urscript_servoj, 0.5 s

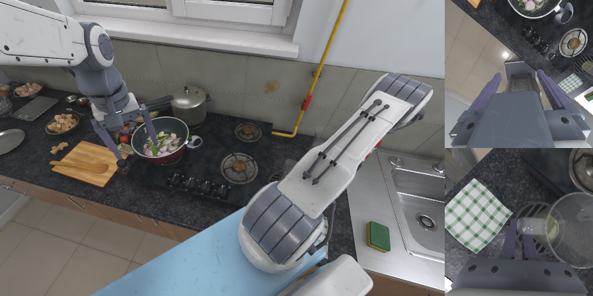R joints 80 67 98 19 43 3, 390 -487 75, 14 47 -87, 98 -18 6, 10. L joints -31 13 106 0 61 31, 609 -9 425, 0 0 -100, 0 -100 0, 80. Torso joints 905. Camera 227 -39 802, 56 -32 -77, -50 -87 0
servoj([1.3891, 1.1712, 1.7189, 0.3330, 0.7443, 0.0499]) # right
rq_move(224) # right
servoj([-0.5326, 0.2296, 1.8418, 0.0006, 1.0698, 0.5325]) # left
rq_move(0) # left
set_torso([0.905])

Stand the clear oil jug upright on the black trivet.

servoj([1.3908, 1.2501, 1.6597, 0.3428, 0.7235, 0.0250]) # right
rq_move(255) # right
